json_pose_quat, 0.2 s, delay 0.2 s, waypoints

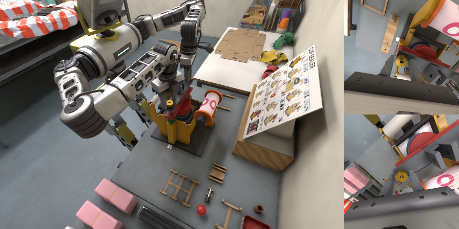R 380 -97 294, 0 0 -100, 38 92 0, 39. L 379 93 293, 0 0 -100, 17 -99 0, 39. Base. Camera 624 -506 749, -33 58 -74, 89 45 -5
{"right": {"position": [0.380, -0.097, 0.294], "rotation": [0.000, -0.196, -0.981, 0.001], "gripper": 0.039}, "left": {"position": [0.379, 0.093, 0.293], "rotation": [0.002, -0.996, -0.084, 0.000], "gripper": 0.039}, "base": [0.000, 0.000, 0.000]}

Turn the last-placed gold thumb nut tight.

{"right": {"rotation": [0.000, 0.025, -1.000, 0.001], "gripper": 0.032}, "left": {"rotation": [0.003, -0.954, -0.300, 0.000], "gripper": 0.032}}
